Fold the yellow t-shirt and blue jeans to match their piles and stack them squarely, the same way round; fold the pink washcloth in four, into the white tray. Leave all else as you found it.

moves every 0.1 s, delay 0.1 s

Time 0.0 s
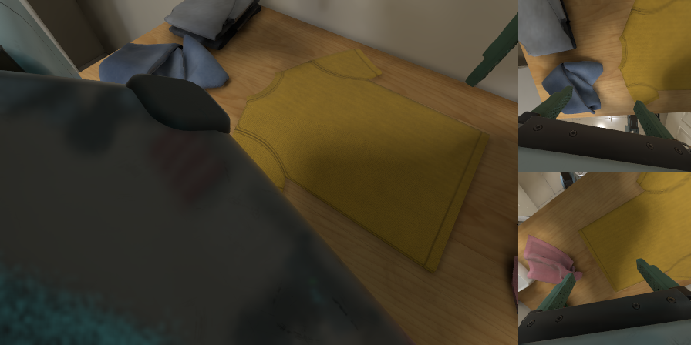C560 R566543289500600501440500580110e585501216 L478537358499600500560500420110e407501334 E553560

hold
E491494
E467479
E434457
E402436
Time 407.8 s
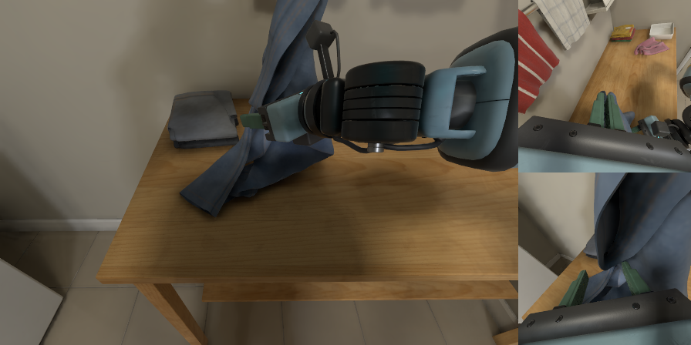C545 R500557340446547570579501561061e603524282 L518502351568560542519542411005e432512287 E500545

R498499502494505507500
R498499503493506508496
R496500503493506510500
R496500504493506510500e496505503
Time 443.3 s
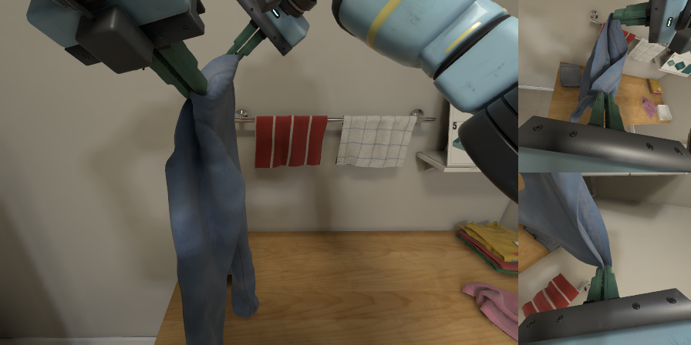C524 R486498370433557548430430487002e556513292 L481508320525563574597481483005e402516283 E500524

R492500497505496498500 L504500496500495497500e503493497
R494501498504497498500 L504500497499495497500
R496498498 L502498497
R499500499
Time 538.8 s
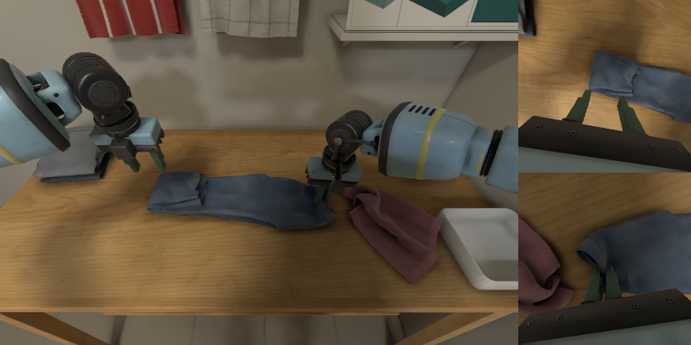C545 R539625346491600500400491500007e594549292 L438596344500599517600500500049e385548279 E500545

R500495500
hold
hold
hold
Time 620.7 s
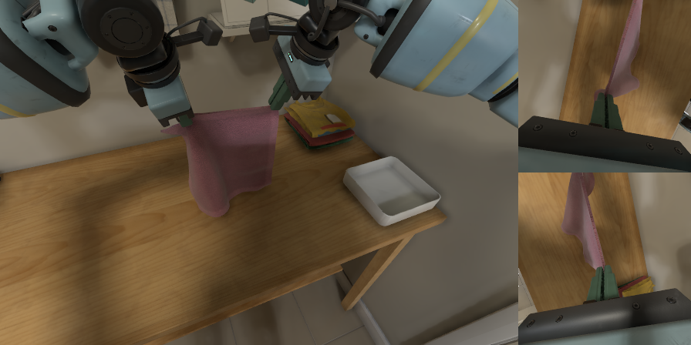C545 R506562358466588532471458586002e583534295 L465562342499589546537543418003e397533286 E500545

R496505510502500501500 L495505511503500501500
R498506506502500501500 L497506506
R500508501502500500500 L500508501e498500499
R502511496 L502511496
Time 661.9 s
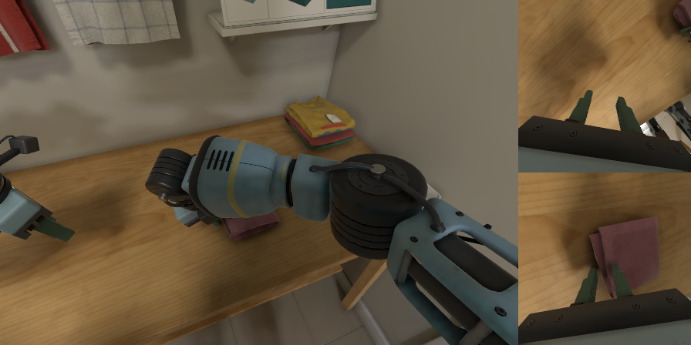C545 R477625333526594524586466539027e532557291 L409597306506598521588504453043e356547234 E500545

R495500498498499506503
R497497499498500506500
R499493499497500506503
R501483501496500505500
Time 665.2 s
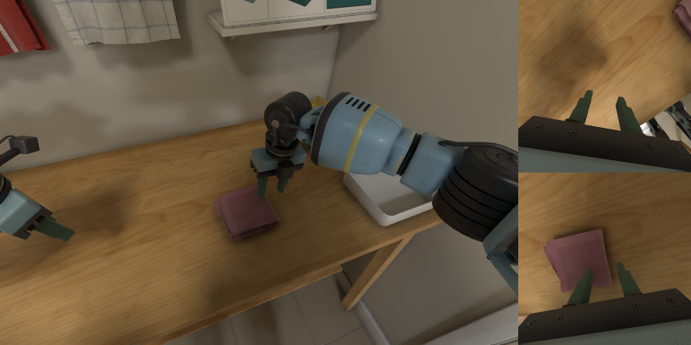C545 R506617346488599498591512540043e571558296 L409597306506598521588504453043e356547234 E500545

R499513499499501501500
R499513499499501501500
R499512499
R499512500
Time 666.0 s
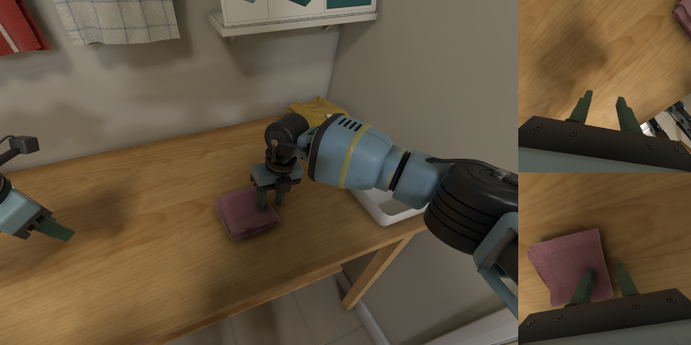C545 R506627345487599496591514538039e569564295 L409597306506598521588504453043e356547234 E500545

R498505499499501502500
R497503499498500503486
R498503499498500503500
R498503499498500504492
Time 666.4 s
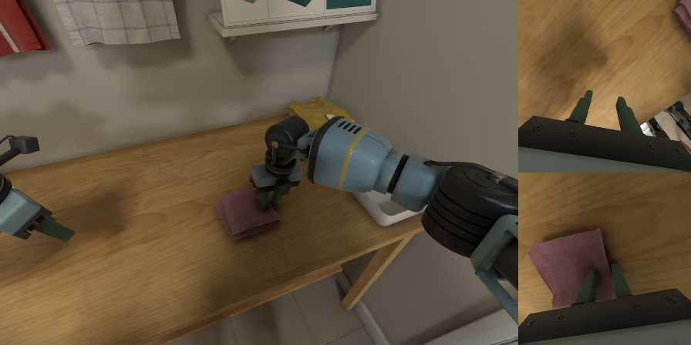C545 R505628345484599495591517538025e569565295 L409597306506598521588504453043e356547235 E500545

R497503499498500504500
R498503499499500503494
R497503498499500504500
R498504499498500504495
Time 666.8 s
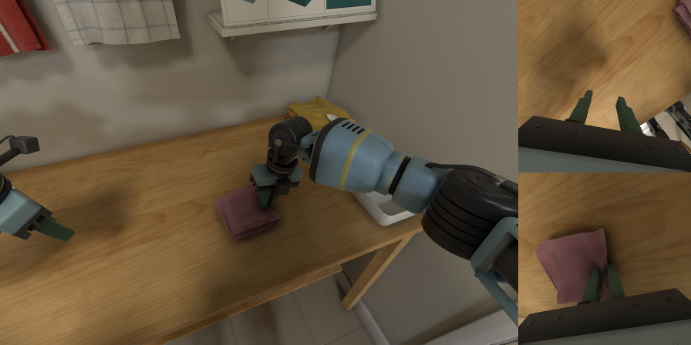C545 R503628344478597493590523537013e570566295 L409597306506598521588504453043e356547235 E500545

R498504499
R498504499499500501500
R498504499500500501495
R499504499500500500495
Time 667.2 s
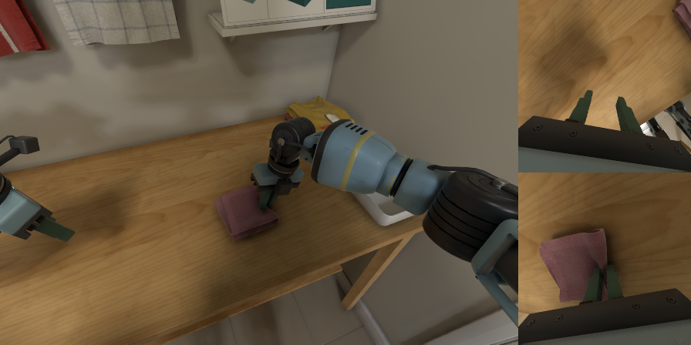C545 R503628344474596491589527537010e570567295 L408597306506598521588504453043e356547235 E500545

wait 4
R500503499
hold
R500501499
R500497499
R500493499
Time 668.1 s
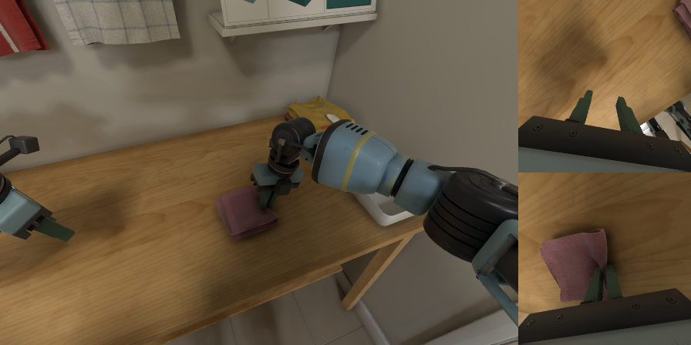C545 R503628344474596492589527537008e571567295 L409597306506598521588504453043e356547234 E500545

R501489500500500499500
R501486500
R501484500500500499500
R501484501
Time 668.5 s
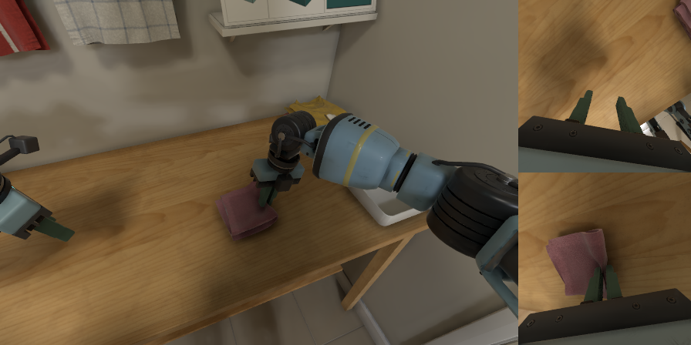C545 R503623344475596492589526537008e572565295 L409597306506598521588504453043e356547234 E500545

R501484501500500499500
R501484500
R501485500
R501487500500500499500
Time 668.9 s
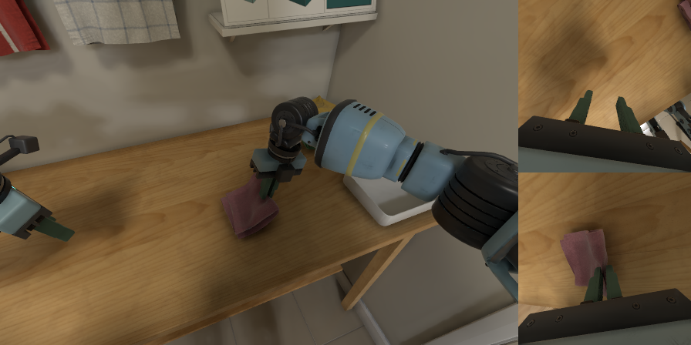C545 R503616344476597492589525537008e572561296 L409597306506598521588504453043e356547234 E500545

R501489500
R500492500
hold
hold
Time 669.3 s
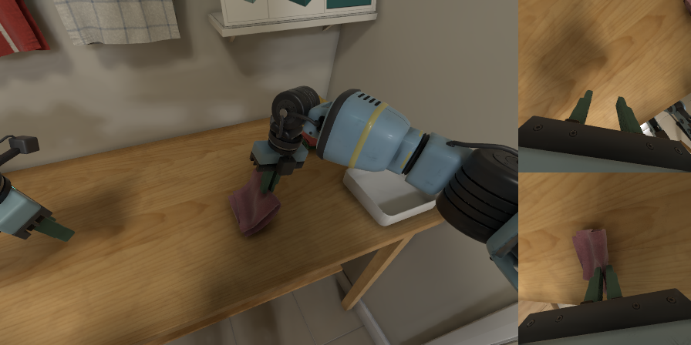C545 R504612344477597492590524537008e572558296 L409597306506598521588504453043e356547234 E500545

hold
hold
R500495500501499499500
R501490500501498499500
R501487500501498498500
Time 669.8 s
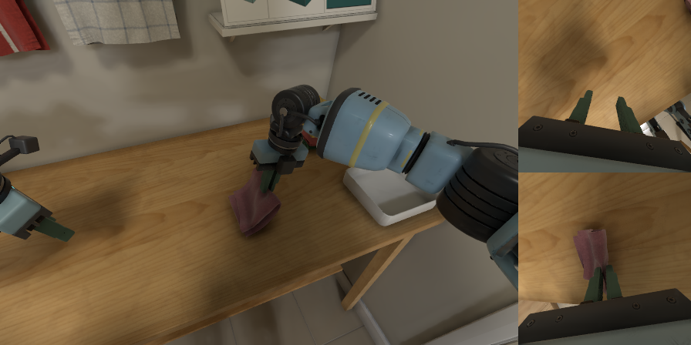C545 R504611344477597492590524538008e572558296 L409597306506598521588504453043e356547234 E500545

R502487500500497498500
R502486500500497498500
R504485500501497498500
R505484500501496498500
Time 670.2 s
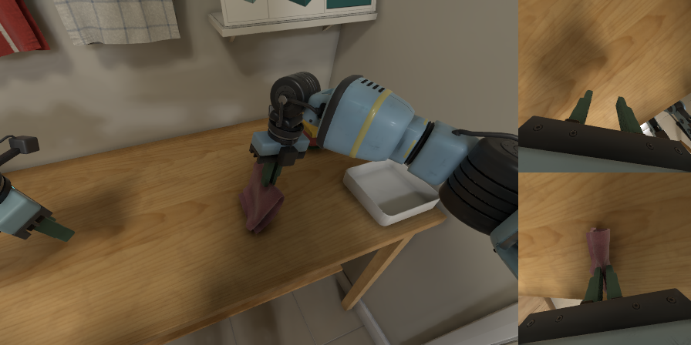C545 R504605344480598492589521541008e572554297 L409597306506598521588504453043e356547234 E500545

R506485500500496498500
R507485501501496498500
R508485501501496497500
R509486501501496497500
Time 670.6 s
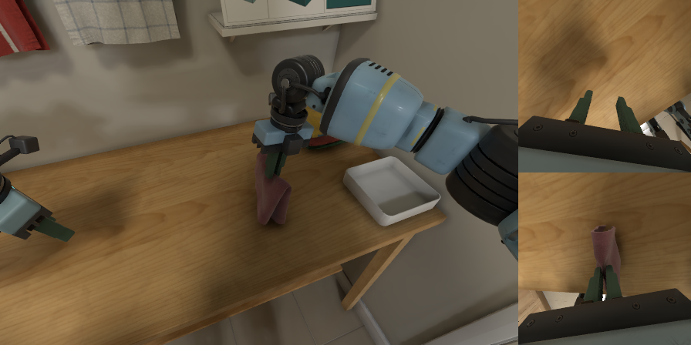C545 R507598344483598492587518546008e573550297 L409597306506598521588504453043e356547234 E500545

R509488501501495497500
R510490501501494498500
R512491501501491498500
R515491501501488499500
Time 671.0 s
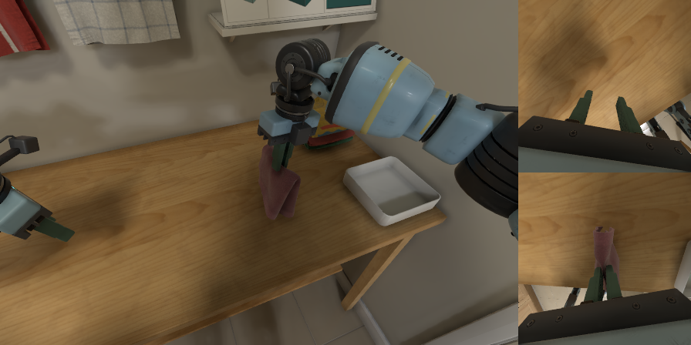C545 R511593345488599493584514553008e574547297 L409597306506598521588504453043e356547234 E500545

R518492501501486499500
R522493502501486499500
R525493503502485499500
R527493503502485500500
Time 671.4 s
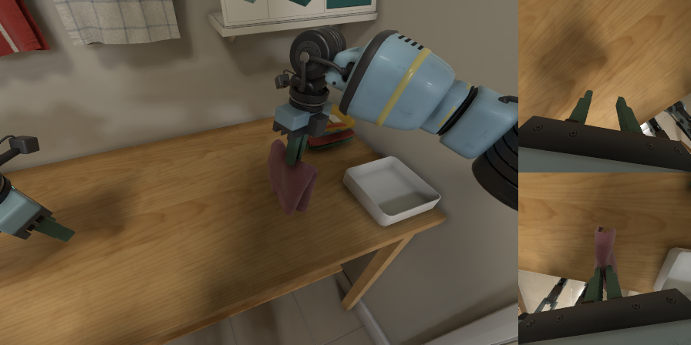C545 R519589345491599492573512568008e578544297 L409597306506598521588504453043e356547234 E500545

R529493503501485500500
R531494503501485499500
R532494503502484499500
R532495502502484499500
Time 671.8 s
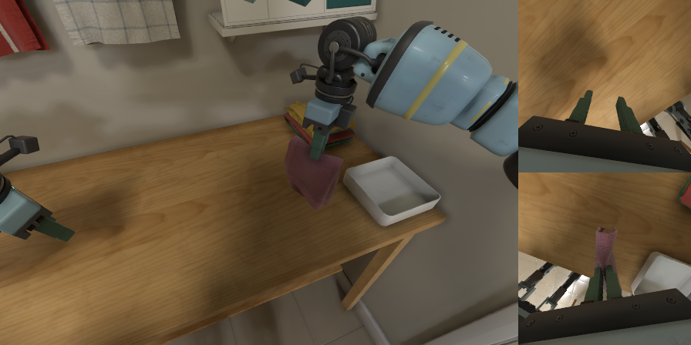C545 R531586347493600493555510583008e586543295 L409597306506598521588504453043e356547234 E500545

R532496502501485499500
R532496503501485499500
R531497503501485499500
R529498502502485499500
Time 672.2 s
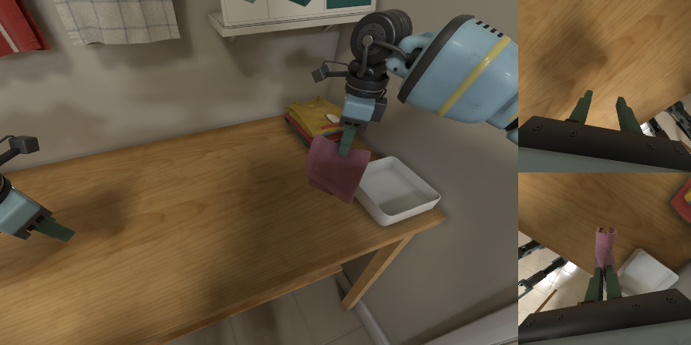C545 R546584348496600494535507593008e594542292 L408597306506598521588504453043e356547234 E500545

R527499501502485499500
R526500501501486500500
R525500501500488500500
R524500501500489500500
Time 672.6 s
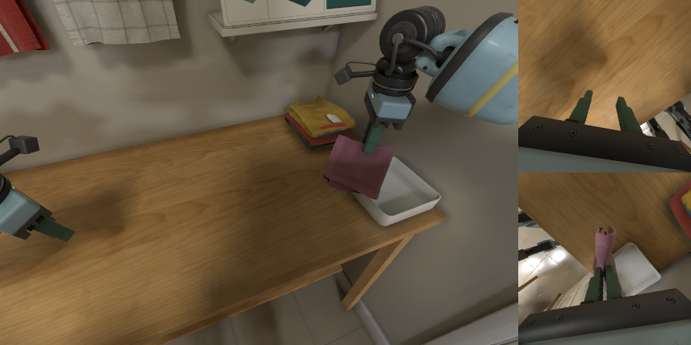C545 R558583349498600496514505599007e601542289 L409597306506598521588504453043e356547234 E500545

R523500500500489500500
R522500500500489499500
R521500500500489499500
R521500500500489500500
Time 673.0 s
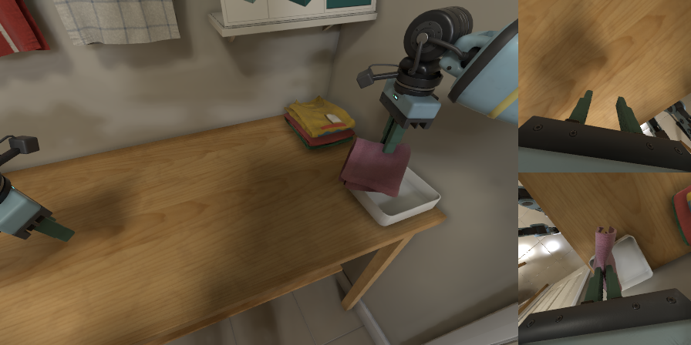C545 R568584349500600495497505600007e606542286 L408597306506598521588504453043e356547234 E500545

R520501500500490500500
R519501499500491500500
R518500499500491500500
R517500500500491500500
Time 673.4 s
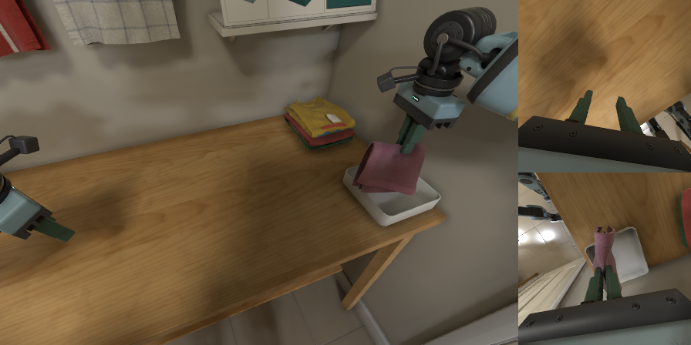C545 R577584349500600495482505598007e610542283 L408597306506598521588504453043e356547234 E500545

R516500500500491499500
R515501499500492499500
R513501499500493500500
R512501499500493500500
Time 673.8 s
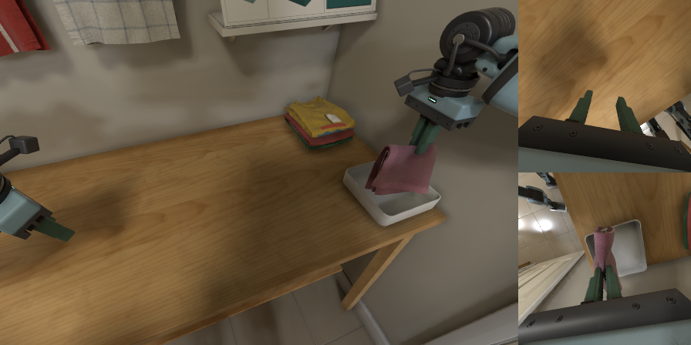C545 R584584348502600495470505595007e613542281 L409597306506598521588504453043e356547234 E500545

R510500500500494500500
R506500500
hold
hold
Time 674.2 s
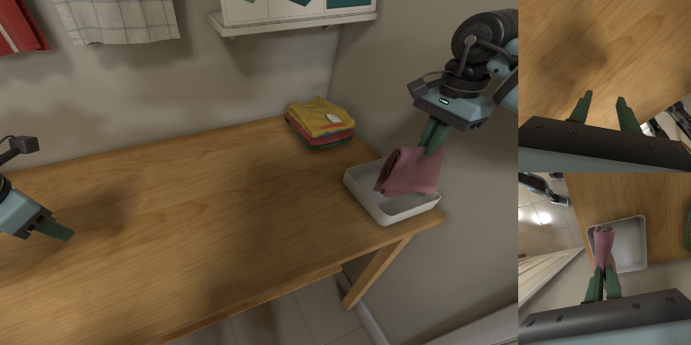C545 R588584348502600495463505593007e614542280 L408597306506598521588504453043e356547234 E500545

R500500500
hold
hold
hold
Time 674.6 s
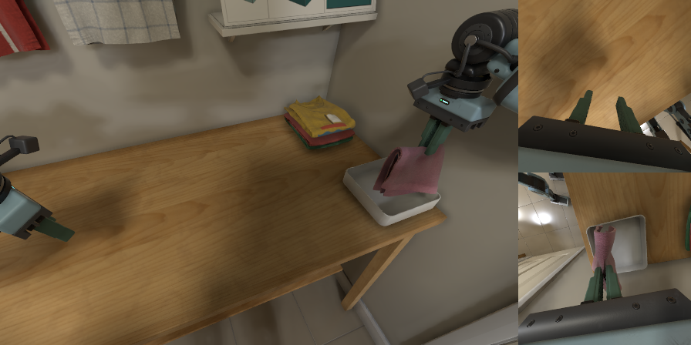C545 R588584348502600495463505593007e614542280 L409597306506598521588504453043e356547234 E500545

R500500500500499500500
hold
hold
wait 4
R500501503500498500500
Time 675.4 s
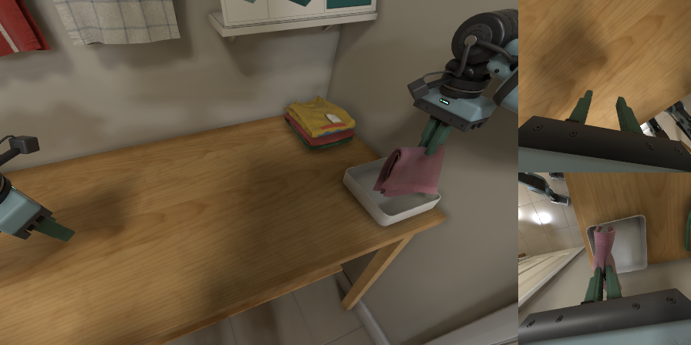C545 R588584348502600495463505593007e614542280 L409597306506598521588504453043e356547234 E500545

R500502505500497500500
R500504507500496501500
R501504507501496501500
R500505507501496500500
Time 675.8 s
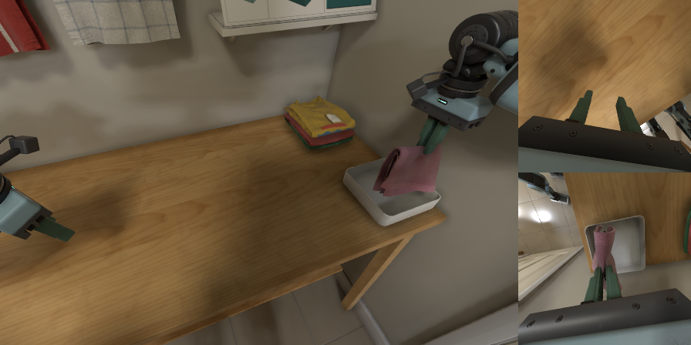C545 R589585350502600495459505591007e613542281 L409597306506598521588504453043e356547234 E500545

R500506506501495500500
R500507505501495500500
R501508504501495501500
R501510502500495501500
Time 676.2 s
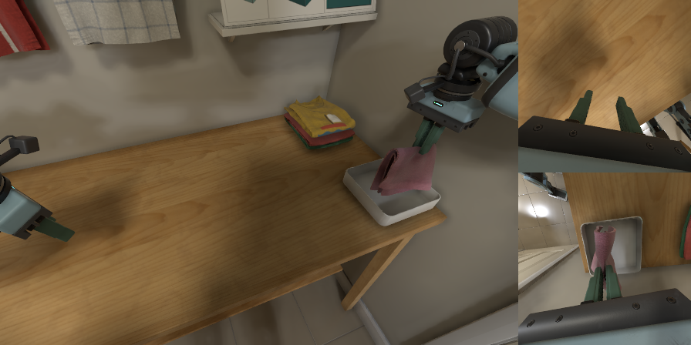C545 R589588353502600497454504589007e611543282 L409597306506598521588504453043e356547234 E500545

R501511501500496500500
R500513500500496500500
R500514499500496500500
R501514498500497500500
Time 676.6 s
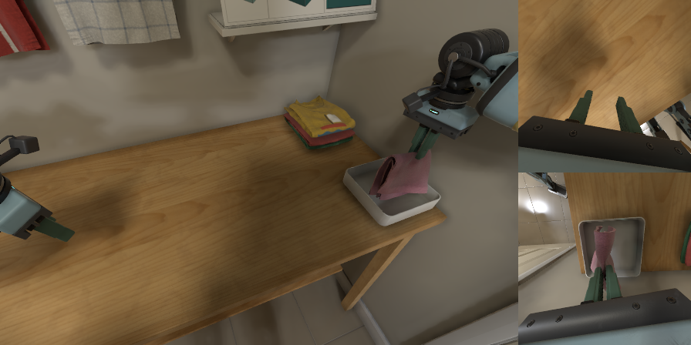C545 R589593353501600497448503585007e611545282 L409597306506598521588504453043e356547234 E500545

R502513497500497500500
R503510494
R504508490
R505506487
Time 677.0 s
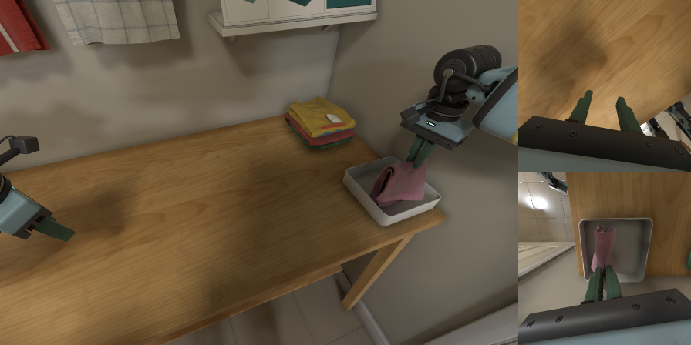C545 R590598352502600497445504583007e613548281 L409597306506598521588504453043e356547234 E500545

R505506488
R503507493499500500500e505499496
R500509499498501499500
R498509504498503499500
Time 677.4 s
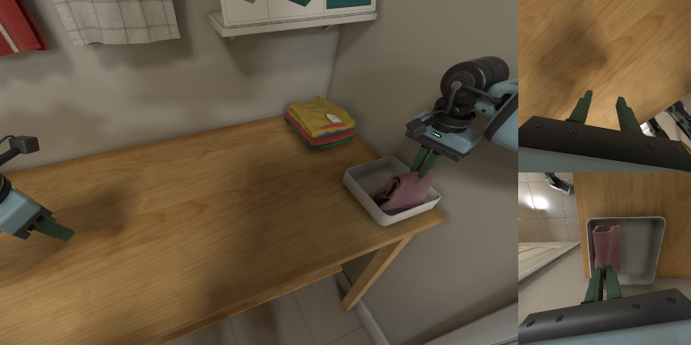C545 R592601347502600496445504584007e617548278 L408597306506598521588504453043e356547234 E500545

R497510506498503499500
R497509508498503499500
R495509510498503499500
R495508511499503499500
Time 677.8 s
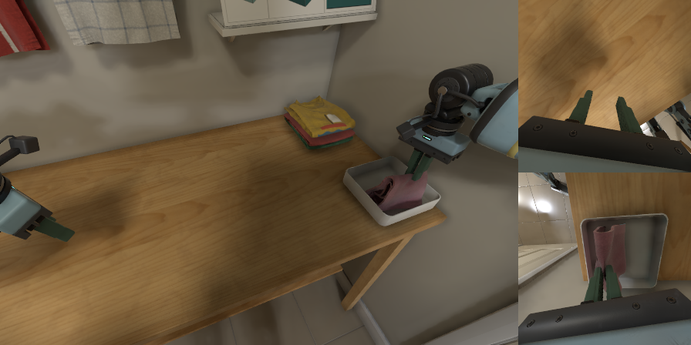C545 R591605350503600493449507586007e613550281 L408597306506598521588504453043e356547234 E500545

R495508512499503499500
R495508512499504499500
R495509511499503499500
R496508509500502499500
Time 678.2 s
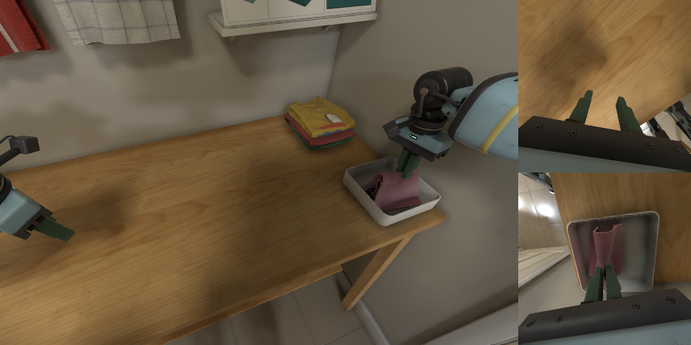C545 R588609355504600491454510588007e606551286 L409597306506598521588504453043e356547234 E500545

R497508508500502500500
R497508507500502500500
R497508507501502500500
R497508506501502500500
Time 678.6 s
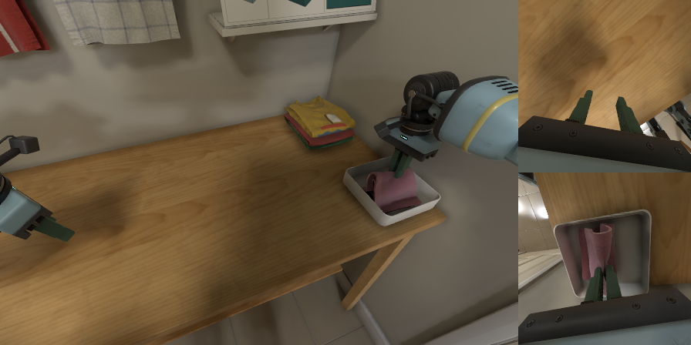C545 R587613358504599491457510590007e600553289 L409597306506598521588504453043e356547234 E500545

R497508505500502500500
R498507505
R498506504501501500500
R498506504501502500500
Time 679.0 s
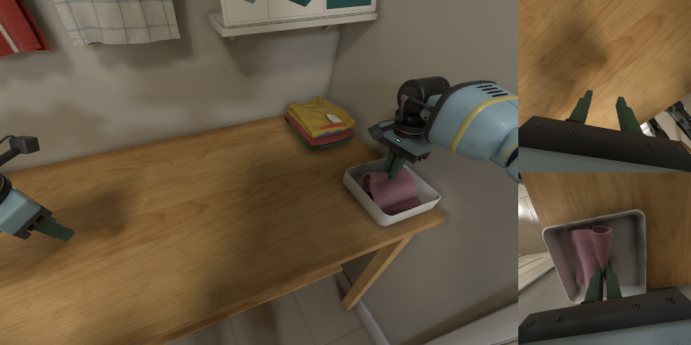C545 R586616361503600491459510591007e596554290 L409597306506598521588504453043e356547234 E500545

R500505503
R500503502
hold
hold
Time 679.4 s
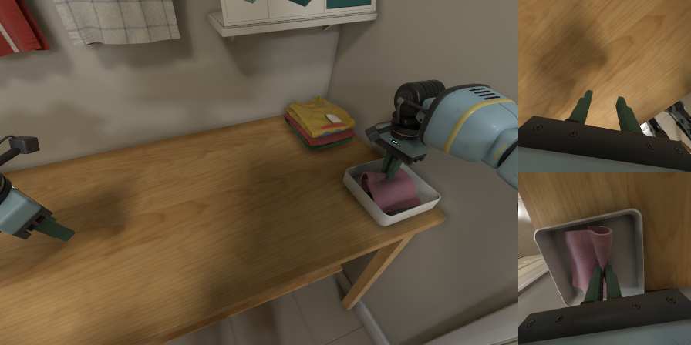C545 R585618362503600492460509591007e595555291 L409597306506598521588504453043e356547234 E500545

hold
R499502502
R499503504
R498504505501501500500
R498505505
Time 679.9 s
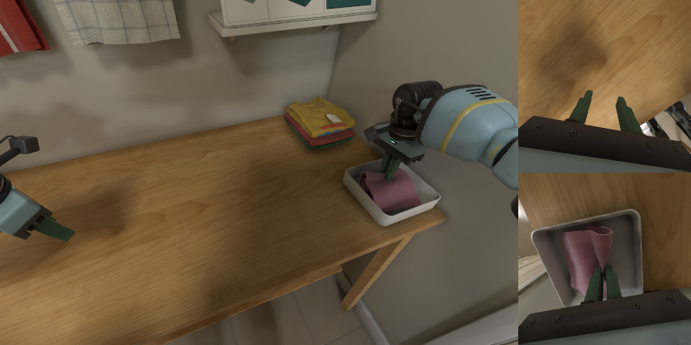C545 R585619363503600492460509591007e593555292 L408597306506598521588504453043e356547234 E500545

R499506505501501500500
R499506506501501500500
R499506506501501501500
R499506505501501501500
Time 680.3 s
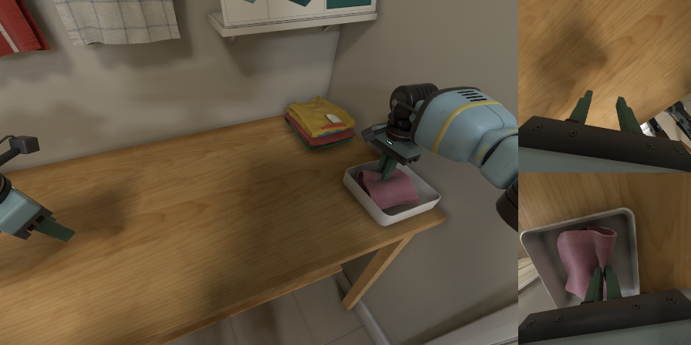C545 R584621365503600493461508592007e589556293 L408597306506598521588504453043e356547234 E500545

R499506504501501500500
R499506504501501500500
R500505504501501500500
R500503503
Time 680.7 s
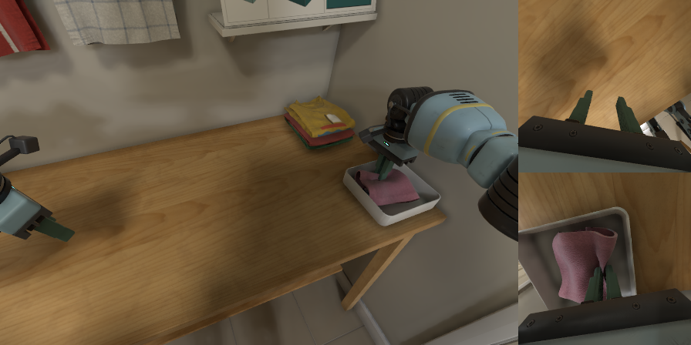C545 R584624367502600494462506592007e584557294 L409597306506598521588504453043e356547234 E500545

R500502502
hold
hold
hold
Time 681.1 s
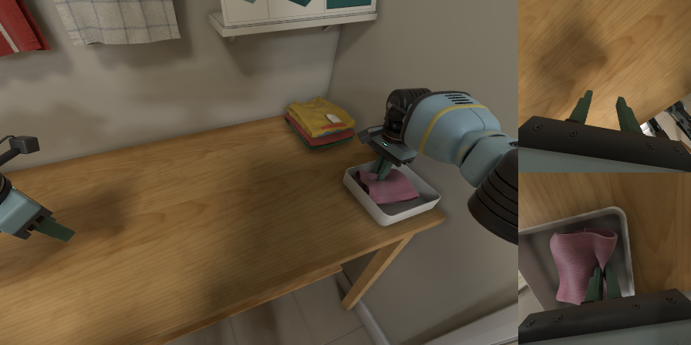C545 R584624368502600494462506592007e582557295 L409597306506598521588504453043e356547234 E500545

R501498499
R501494498
R501491497499500500500
R501490497498500499500
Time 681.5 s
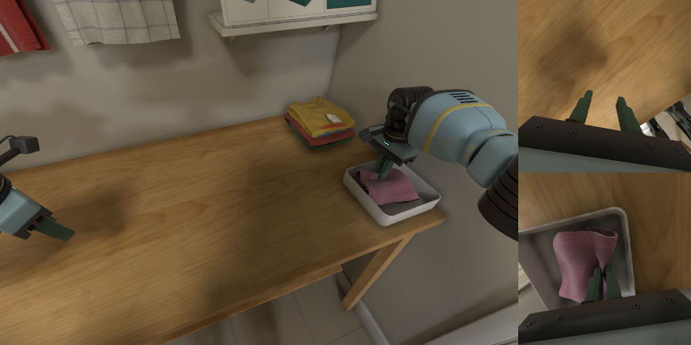C545 R584623367502600494462506592007e585557294 L409597306506598521588504453043e356547234 E500545

R500489496498500499500
R501488495498500499500
R503486495498500499500
R502485495498500499500
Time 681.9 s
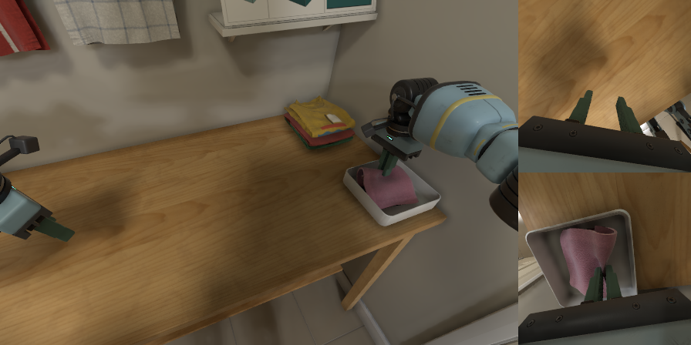C545 R585618365504600491462509592007e587555294 L409597306506598521588504453043e356547234 E500545

R501485494497500499500
R502484493497500499500
R503482493496500499500
R503481492495499499500
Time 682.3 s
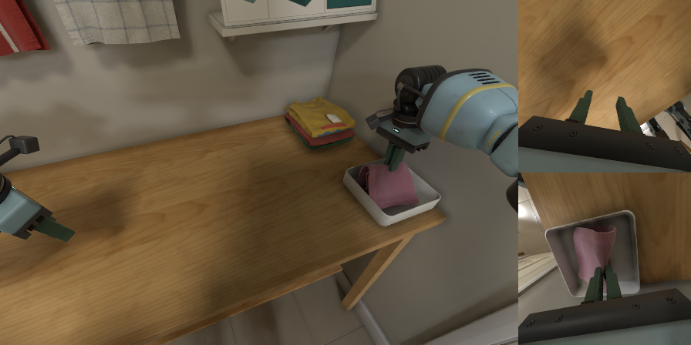C545 R586610363505599488462513592007e590551293 L409597306506598521588504453043e356547234 E500545

R502480492495499499500
R503478492495499498500
R503478491494498498500
R503478491494498498500
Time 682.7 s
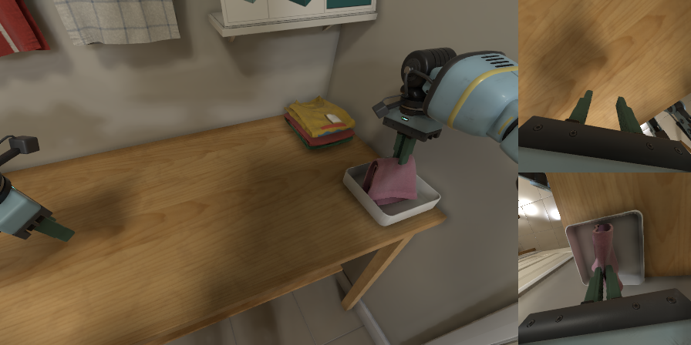C545 R587601359508598481461521590007e590547293 L408597306506598521588504453043e356547234 E500545

R503480491494498498500
R504483491494499498500
R504488490494499499500
R504491490495498499500
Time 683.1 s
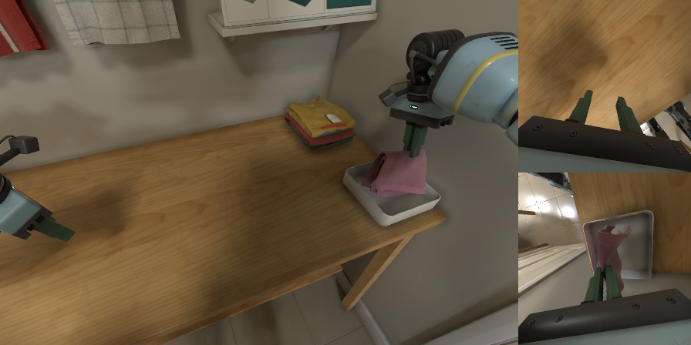C545 R588593355511596473459529587007e589543294 L409597306506598521588504453043e356547234 E500545

R504493490495498498500
R504494491495499498500
R503496491495499498500
R503497491495499499500
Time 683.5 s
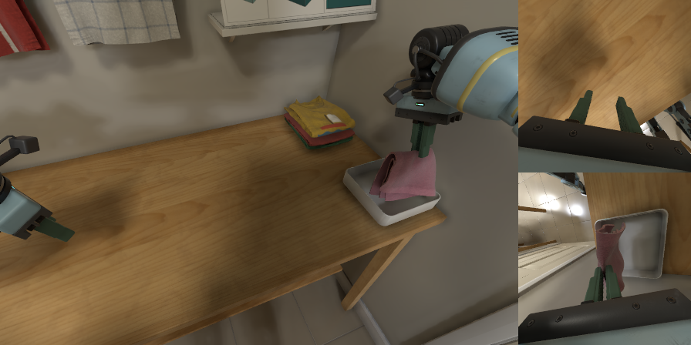C545 R590590351513593466458536583007e590542293 L409597306506598521588504453043e356547234 E500545

R503497492495499499500
R503498492496499499500
R503499493496499499500
R503499494497499499500
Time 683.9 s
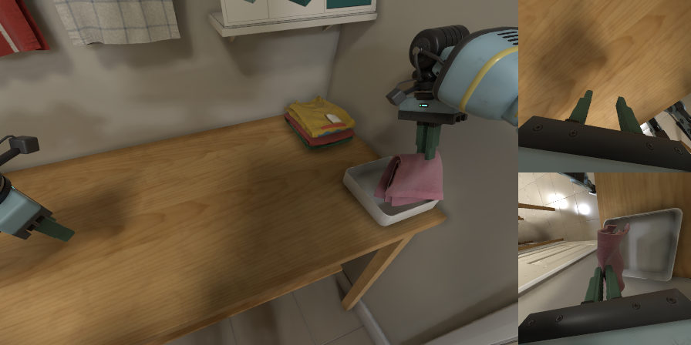C545 R591589348515591461458542580007e591541293 L409597306506598521588504453043e356547234 E500545

R501499497
R500500499499500500500
hold
R500500500
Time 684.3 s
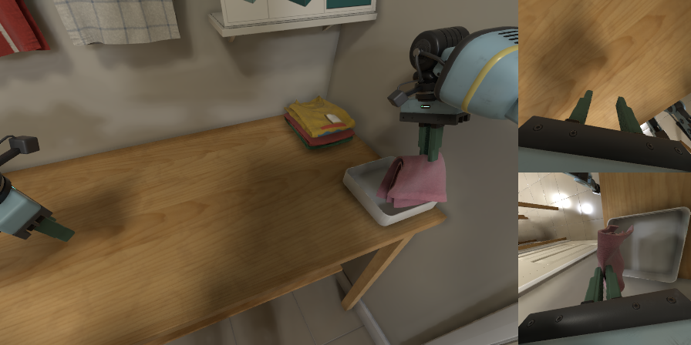C545 R592589347516590459457544579007e592540293 L408597306506598521588504453043e356547234 E500545

hold
hold
hold
hold
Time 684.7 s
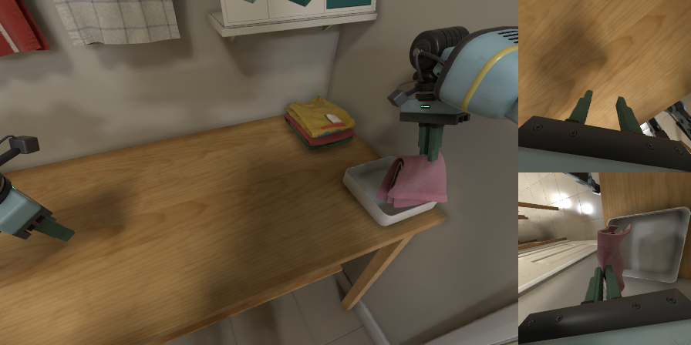C545 R592589347516590459457544579007e592540293 L408597306506598521588504453043e356547234 E500545

hold
hold
hold
hold
